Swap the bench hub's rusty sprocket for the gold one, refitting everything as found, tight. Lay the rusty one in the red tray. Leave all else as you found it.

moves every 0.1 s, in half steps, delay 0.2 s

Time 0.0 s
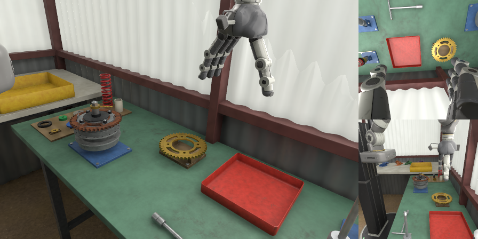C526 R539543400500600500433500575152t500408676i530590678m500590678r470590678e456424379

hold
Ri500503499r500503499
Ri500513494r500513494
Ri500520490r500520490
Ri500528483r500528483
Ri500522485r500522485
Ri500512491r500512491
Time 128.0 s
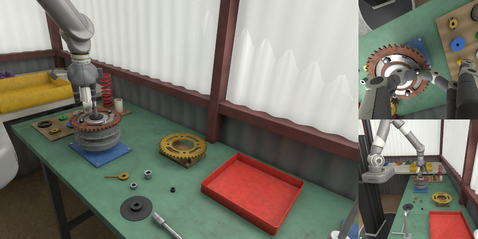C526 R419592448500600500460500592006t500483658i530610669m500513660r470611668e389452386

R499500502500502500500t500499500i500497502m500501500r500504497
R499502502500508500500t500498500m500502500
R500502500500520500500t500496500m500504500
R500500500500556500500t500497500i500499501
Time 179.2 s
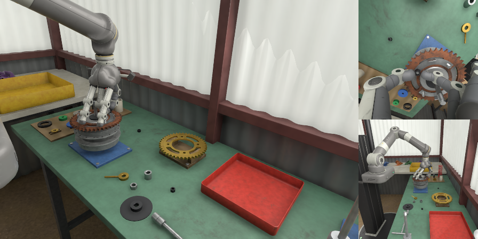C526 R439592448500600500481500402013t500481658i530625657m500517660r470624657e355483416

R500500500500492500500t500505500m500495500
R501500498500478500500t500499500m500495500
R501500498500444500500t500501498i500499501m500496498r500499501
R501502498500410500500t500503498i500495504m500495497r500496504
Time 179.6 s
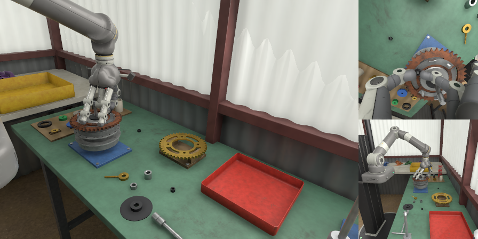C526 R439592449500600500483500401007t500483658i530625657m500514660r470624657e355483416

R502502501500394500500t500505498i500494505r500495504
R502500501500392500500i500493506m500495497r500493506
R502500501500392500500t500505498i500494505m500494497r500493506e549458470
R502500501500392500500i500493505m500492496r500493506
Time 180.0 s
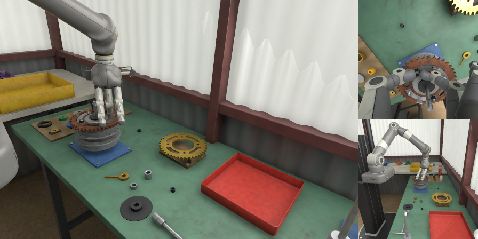C526 R439592448500600500543500410007t500483658i530621660m500513660r470621660e363473410

R502500501500392500500t500506497i500493505
R502500501500392500500i500493505m500491496r500498501
R502500501500392500500t500507497i500493504m500490495e544476477
R501500503500402500500t500507496i500494503r500499500
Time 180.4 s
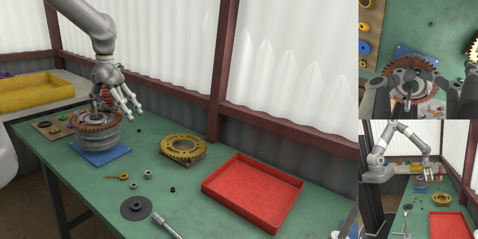C526 R439592449500600500596500472007t500483658i530613666m500513660r470614666e374464403

R502500501500440500500t500508496i500495503m500489494r500495503
Ri500496503m500488494r500492505
R500502500500498500500t500509495i500495503m500488493r500492505
Ri500495503m500487493r500492504
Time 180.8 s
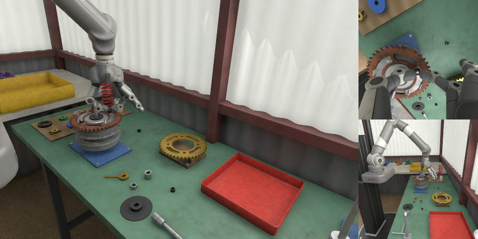C526 R439592449500600500592500539006t500483658i530605671m500512660r470611667e382460399

Rt500507496i500498501m500490494r500496502
Rt500502499i500501499m500496498r500502499
R500502500500504500500t500499500i500503498m500501500r500505497
R500502500500510500500t500498500m500502500
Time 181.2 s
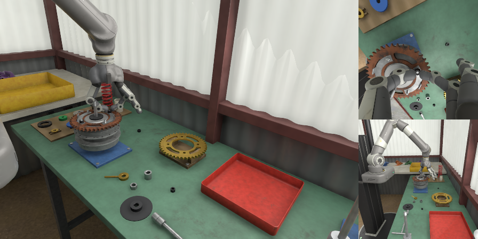C526 R439592449500600500591500540006t500483658i530600674m500512660r470602673e382459399

R500502500500522500500t500496500m500504500
R500500500500556500500
R501500498500592500500t500498500i500503498m500503500r500503499e461520521
R499500497500606500500t500501500i500511493r500509494
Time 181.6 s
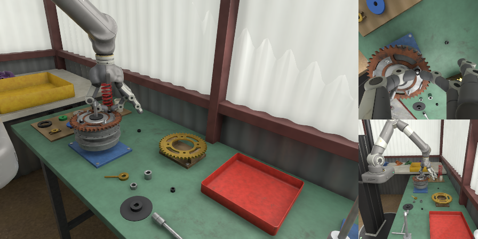C526 R439592449500600500595500532010t500481658i530603672m500514660r470606670e381460399

R500500500500608500500i500514491r500512492
R501500498500608500500i500513491r500512491e448536531
R499500497500608500500i500510492r500509493
R498500499501608498500i500508494r500506495
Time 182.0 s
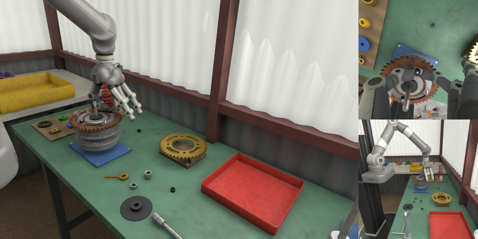C526 R439592449500600500591500458014t500480658i530612667m500517660r470614665e373465405

R500500500501608498500
R498500499500606500500i500503498e450558533
R498502499500598500500
R500502500500562500500
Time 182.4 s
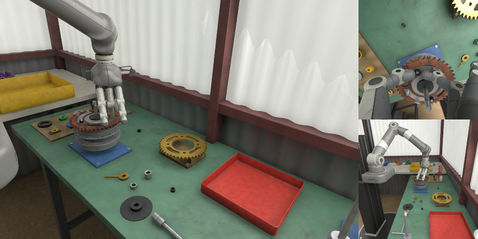C526 R439592448500600500529500404013t500481658i530624658m500517660r470624657e361475411

hold
hold
hold
R498500499t500504500m500496500
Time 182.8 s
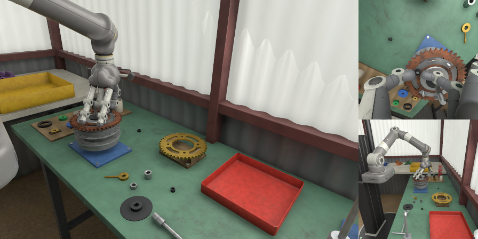C526 R439592448500600500481500402013t500481658i530625657m500517660r470625657e354484416

R498500499500498500500t500505500m500495500
R500500500500492500500t500505500m500495500
R500500500500478500500t500499499m500495500
R501500498500444500500t500501498m500497498
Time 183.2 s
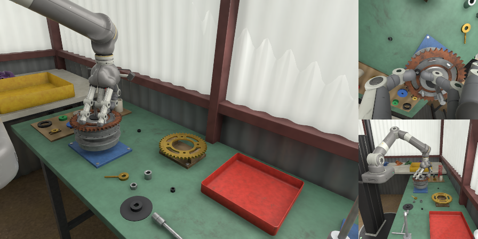C526 R439592449500600500482500402008t500482659i530625657m500514660r470625657e354483416

R501502498500410500500t500503498i500498502m500495497r500498502
R502502501500394500500i500496503r500496503
R502500501500392500500t500505498i500495504m500494497r500495504
R502500501500392500500i500495504r500495504
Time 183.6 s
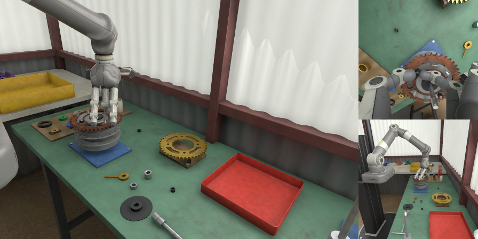C526 R439592448500600500523500403007t500482658i530624657m500513660r470624657e360476412

R502500501500392500500i500492506m500493496r500492506
R502500501500392500500t500506497i500492506m500492496r500492506e547468474
R502500501500392500500i500492505m500491495r500492505
R501500503500394500500i500493504m500490495r500493504
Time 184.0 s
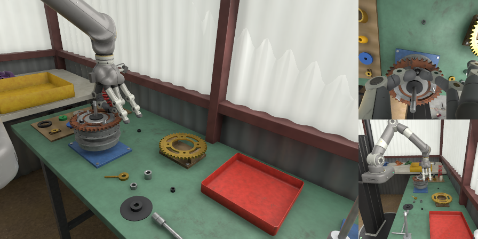C526 R439592449500600500588500453007t500483658i530617663m500513660r470618663e372466405

R501500503500402500500t500507497i500493504r500493504
R502500501500438500500t500507496i500494504m500489494r500494504
Rt500508496i500494504m500488494r500494503
Ri500495503m500488493r500495503
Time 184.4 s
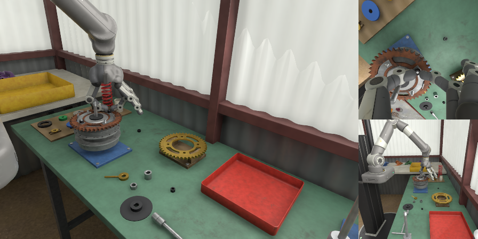C526 R439592449500600500595500531006t500483658i530608669m500513660r470608669e381460399

R500502500t500509495i500495503m500487493r500495503
Rt500507496i500497501m500490494r500497502
Rt500502499i500501500m500496498r500500499
Rt500499500i500503498m500501500r500503498
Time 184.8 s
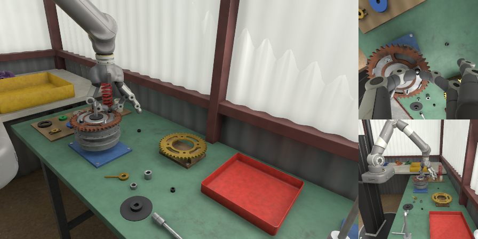C526 R439592449500600500592500540006t500483658i530601673m500513660r470601673e383459398

Rt500498500m500502500r500503498
R500502500500508500500t500496500m500504500
R500500500500542500500t500497500m500503500e479510513
R499500497500578500500i500502499m500503500r500502499
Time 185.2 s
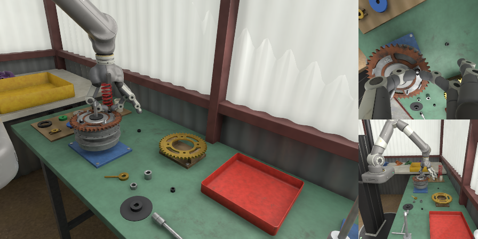C526 R439592449500600500592500539008t500482658i530603672m500514660r470602672e383459398

R498500499500594500500t500501500i500511494r500511494
R501500498500596500500t500501500i500514491m500501500r500513492
R501500498500596500500i500515489r500514491e454530527
R498500499500588500500i500511491r500512491
